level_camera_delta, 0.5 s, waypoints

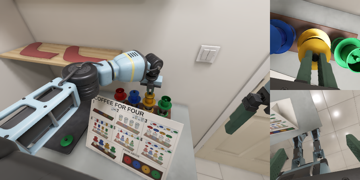R 255 206 102, 0 100 0, 92 0 -39, 110. L 91 435 498, 4 99 16, 97 0 -24, 12. Base. Head 15 40. Camera 620, 0 64 77, 100 0 0

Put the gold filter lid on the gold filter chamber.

R500500500 L501514505501500500488 B500500500 E499500
